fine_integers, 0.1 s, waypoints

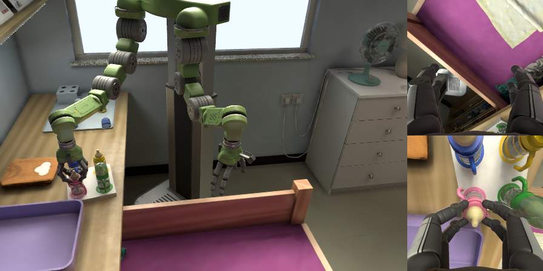R 599 70 112, 0 1 -100, -86 51 0, 22, tips 20 -18 145, 18 20 146, -18 20 145, -18 -21 146. L 251 569 194, 0 0 -100, 99 13 0, 126, tips 18 74 147, 18 -74 147, -18 -74 147, -18 74 147. Base. Camera 1008 1120 977, -62 -56 -54, -68 73 3
59855,6960,11199,-15579,27208,78,2224,1954,-1802,14463,1842,2022,14568,-1842,2038,14540,-1842,-2107,14592,25127,56913,19402,20719,23608,24,12610,1842,7400,14657,1842,-7406,14654,-1842,-7406,14654,-1842,7408,14654,0,0,0

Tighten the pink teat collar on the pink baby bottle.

59504,6760,9634,-5201,30962,7,786,1843,1002,12997,1842,-2278,11906,-1842,-2151,11976,-1842,2208,11909,25326,56882,19375,20733,23626,20,12610,1842,7400,14657,1842,-7406,14654,-1842,-7406,14654,-1842,7408,14653,18,-25,-3
